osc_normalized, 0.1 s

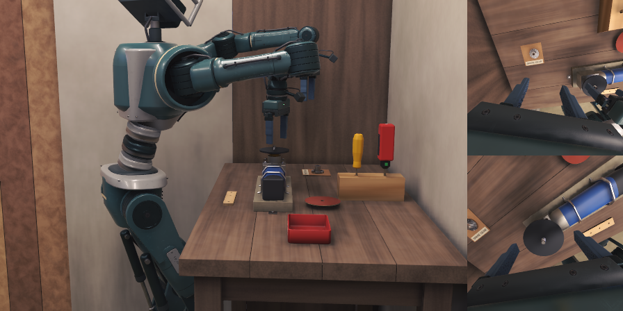R 382 -125 170, 0 1 -100, -77 -64 -1, 110. L 569 -6 282, 0 0 -100, -78 -62 0, 62. Base. Camera -496 -1704 448, 41 89 -18, 91 -42 0

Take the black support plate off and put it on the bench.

[-0.001, 0.009, 0.002, -0.004, 0.004, -0.007, -1.00, 0.000, 0.000, 0.000, 0.000, 0.000, 0.000, -0.13, 0.000, 0.000, 0.000]
